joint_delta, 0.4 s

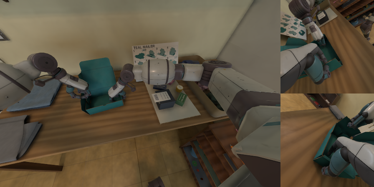R joints 96 45 -82 107 76 -54 -27, 677 -69 27, 16 -13 -98, 12 99 -11, 33, tips 21 23 153, 21 98 154, 8 54 93. L joints 105 45 -78 97 94 -78 -45, 707 153 125, 2 28 -96, 8 96 28, 0, tips 24 -49 132, 28 -67 135, 8 -56 79. Torso joints 403. Base. Camera 214 -33 591, 60 -27 -75, -42 -91 0

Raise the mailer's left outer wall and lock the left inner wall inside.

R499486487486484488508511t500500500i499521500m500500500 L535440447497424447572500t501495498i501506496m500500500 T498 B500500500
